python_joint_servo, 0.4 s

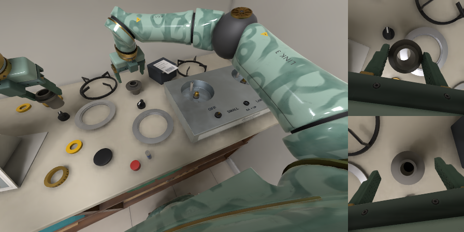R joints 112 10 -99 67 -118 82 21, 671 -23 100, 38 11 -92, 26 -97 -1, 96. L joints 136 46 -118 104 -111 80 34, 586 243 155, 40 0 -92, 1 -100 0, 57. Torso joints 239. Base. Camera 178 -28 405, 55 -23 -80, -38 -93 0
right.servo_j([1.947, 0.172, -1.735, 1.163, -2.055, 1.428, 0.364])
right.gripper.move(0.096)
left.servo_j([2.370, 0.799, -2.067, 1.817, -1.943, 1.402, 0.588])
left.gripper.move(0.057)
torso.move(0.239)
base.move(0.000, 0.000, 0.000)

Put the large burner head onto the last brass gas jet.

right.servo_j([1.859, 0.165, -1.755, 1.154, -2.099, 1.347, 0.417])
left.servo_j([2.371, 0.799, -2.066, 1.818, -1.942, 1.403, 0.588])
left.gripper.move(0.044)
